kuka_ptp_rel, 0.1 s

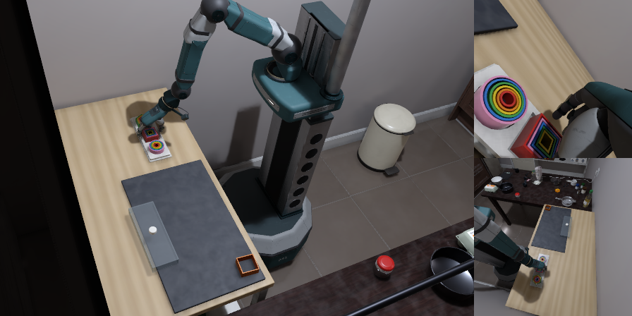R joints 12 51 118 -29 -15, 559 -98 839, 2 -16 -99, 100 0 2, 52, tips 15 1 125, 15 92 125, 6 43 74. Torso joints 721. Base. Camera 1026 1269 2287, -37 -57 -73, -89 43 12

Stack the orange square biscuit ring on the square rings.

PTP_REL {A1 -1.83, A2 -2.00, A3 1.46, A4 0.48, A5 -0.44}
GRIP(51.6)
SET_thumb({thumb_x 0.0, thumb_y 1.2, thumb_z 0.1})
